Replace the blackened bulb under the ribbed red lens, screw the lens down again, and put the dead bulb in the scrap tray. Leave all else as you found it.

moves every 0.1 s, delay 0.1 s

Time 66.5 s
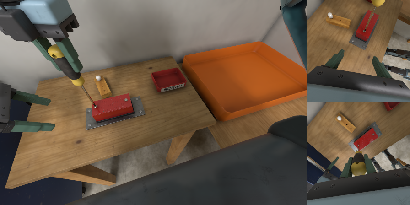C554 R455547310502600502595499468032e529493294 L429576295548582531554500416085e364528211

R501504501e500507506
R500507500500499500500e502515512
R500506500500474500500e503519515
R500505500500457501500e504515513
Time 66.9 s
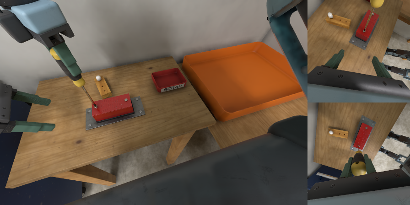C554 R455548310502600502584499446032e529497298 L429575295548582531554500416085e364528211

R501505500500450501500e504511511
R500504500500448500500e503511509
R500504501500447500500e502511508
R500504501500447500500e503510507
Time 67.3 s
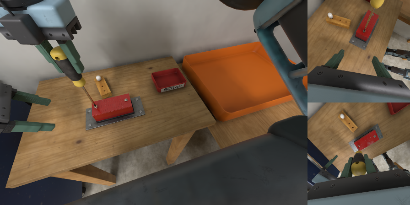C554 R455548310500600504599499517032e531501301 L429576295548582531554500416085e364529211

R501504501500448500500e503510507
R501504501500447500500e502510507
R501504501500447500500e502507505
R500504500500447500500e501507504
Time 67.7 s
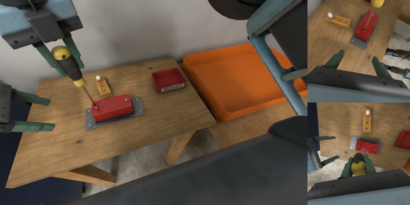C554 R455548310498600502559500581032e532505304 L429575295548582531554500416085e364528211

R500504500501447500500e500508504
R500504500501447500500e499511505
R500504501500447500500e499512505
R500504501500447500500e498508503
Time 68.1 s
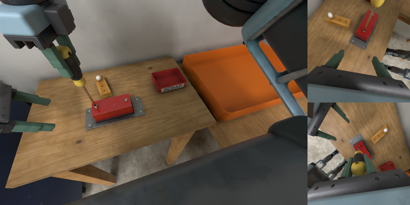C554 R455548309497600501485499599032e532508306 L429575295548582531554500416085e364528211

R500504501500448500500
R500504500501447500500
R500504500501447501500
R500503501500448501500e497506501
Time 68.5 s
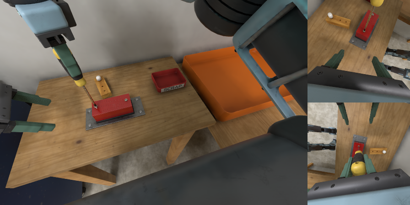C554 R455549309498600498420499560032e531512307 L429576295548582531554500416085e364528211

R500503501500447500500
R499503500501447500500
R499503500501448501500e496505500
R500503500500447501500e498500499
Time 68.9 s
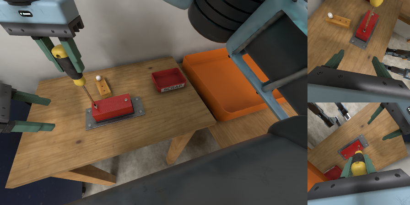C554 R455548309500600497401499486032e529514306 L430575295548582531554500416085e364528211

R500503500500447501500e498496498
R499503499501447500500
R499503499501448500500e497503499
R500503500500449501500
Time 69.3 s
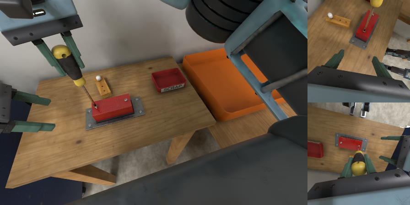C554 R455548309502600498440500420032e528514305 L429576295548582531554500416085e364528211

R500503500500465501500
R500503500500485500500
hold
hold
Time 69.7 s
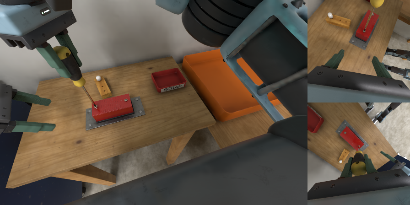C554 R455549309503600499476500403032e527515306 L429576295548582531554500416085e364528211

R500497500
R502491501499501500500
R515490505500506500500
R529493510500512500500e530493512
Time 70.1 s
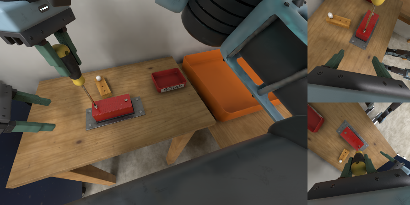C554 R456546310503600498474499403032e530514306 L430576295548582531554500416085e365528211

R538496514500515500500e539488513
R539496515500516500500e541489511
R537497513500516499500e537493509
R531497511500517499500e531495506
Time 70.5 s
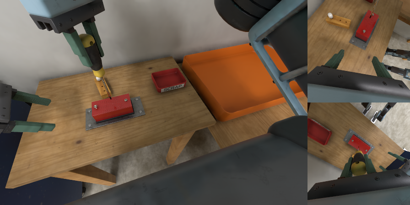C554 R472544315502600498453499412032e547510311 L429576295548582531554500416085e364528211

R518498506500529499500e519495502
R506499502499543499500e509494499
R500499500499549500500e503492498
R499500500500551500500
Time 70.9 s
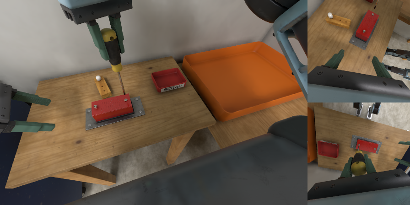C554 R479544318501600497416499446032e553507312 L429576295548582531554500416085e364528211

R500500500500551499500e504491496
R500500500500551499500
R500500500500551499500e505489495
R500500500500551500500
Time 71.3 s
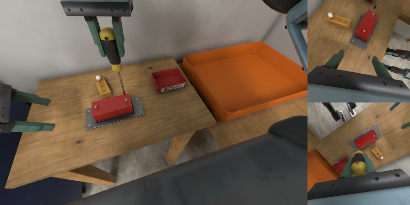C554 R479544318499600497402500519032e554503310 L430575295548582531554500416085e364528211

R500499500500551500500
R500500499500550499500
R500500499500551499500
R500500499500551500500e502488494
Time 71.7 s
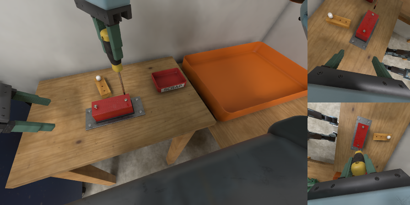C554 R479544317498600499443499582032e556499308 L429575295548582531554500416085e364528211

R500500500500550500500
R500500500499551500500e500486491
R500500500499551499500
R500499499500551499500
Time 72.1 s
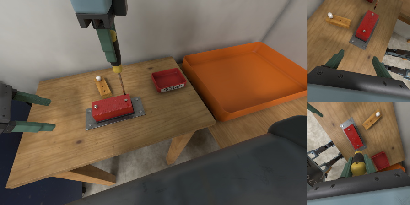C554 R479544318497600501517499599032e556493305 L429576295548582531554500416085e364528211

R500500499500551500500e499498499
R500500500500551500500e499503502
R500500501500551500500e497504502
R500499500500551499500e497505503
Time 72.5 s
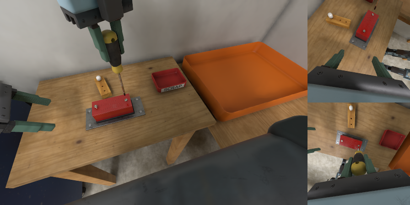C554 R479544317499600503581499559032e555493304 L429576295548582531554500416085e364528211

R500500499500551499500
R500500500500550500500e497502501
R500500500500551500500
R500500500500551500500
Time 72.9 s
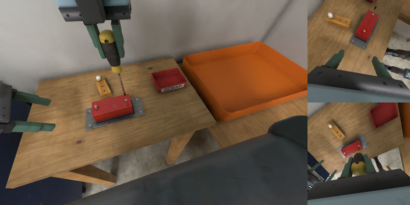C554 R479544317501600503599499487032e554494305 L429576295548582531554500416085e364528211

R499499500500551500500e496499499
R499500500500551499500
R500500500500551499500
R500500500500547500500
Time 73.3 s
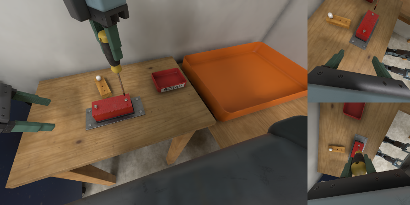C554 R479544317504600501562499422032e552492303 L429575295548582531554500416085e364528211

R500503500500530500500e499493495
R500506500500511500500
R500506500
R500505501
